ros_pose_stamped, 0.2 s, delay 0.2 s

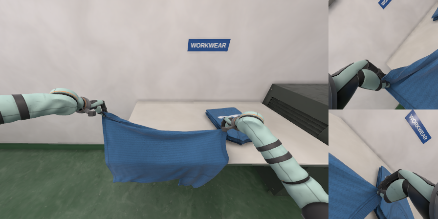R 639 -334 136, 22 -3 -98, 97 -13 22, 0, tips 15 38 102, 19 47 104, 7 44 104. L 639 303 238, 27 -4 -96, -95 14 -27, 0, tips 13 -35 105, 19 -44 106, 3 -38 105. Base. Head 0 22. Camera 178 0 552, 85 0 -53, 0 -100 0
right_pose: {position: {x: 0.6390, y: -0.3344, z: 0.1360}, orientation: {x: 0.748, y: 0.655, z: 0.072, w: 0.083}}
right_gripper: {position: 0.0000}
right_thumb: {thumb_x: 0.0151, thumb_y: 0.0378, thumb_z: 0.1019}
right_index: {index_x: 0.0187, index_y: 0.0474, index_z: 0.1044}
right_middle: {middle_x: 0.0068, middle_y: 0.0444, middle_z: 0.1039}
left_pose: {position: {x: 0.6391, y: 0.3026, z: 0.2378}, orientation: {x: -0.648, y: 0.749, z: -0.105, w: 0.089}}
left_gripper: {position: 0.0000}
left_thumb: {thumb_x: 0.0131, thumb_y: -0.0347, thumb_z: 0.1050}
left_index: {index_x: 0.0185, index_y: -0.0436, index_z: 0.1060}
left_middle: {middle_x: 0.0034, middle_y: -0.0378, middle_z: 0.1054}
base: {forward: 0.0000, left: 0.0000, turn_left: 0.000}
head: {pan: -0.002, tilt: 0.384}

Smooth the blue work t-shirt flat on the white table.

right_pose: {position: {x: 0.7080, y: -0.3347, z: 0.1324}, orientation: {x: 0.748, y: 0.651, z: 0.082, w: 0.099}}
right_thumb: {thumb_x: 0.0193, thumb_y: 0.0705, thumb_z: 0.0787}
right_index: {index_x: 0.0160, index_y: 0.0230, index_z: 0.0903}
right_middle: {middle_x: 0.0038, middle_y: 0.0331, middle_z: 0.0973}
left_pose: {position: {x: 0.7080, y: 0.3027, z: 0.2346}, orientation: {x: -0.649, y: 0.744, z: -0.120, w: 0.100}}
left_thumb: {thumb_x: 0.0201, thumb_y: -0.0782, thumb_z: 0.0743}
left_index: {index_x: 0.0141, index_y: -0.0130, index_z: 0.0868}
left_middle: {middle_x: 0.0049, middle_y: -0.0228, middle_z: 0.0949}
base: {forward: -0.0001, left: 0.0000, turn_left: 0.000}
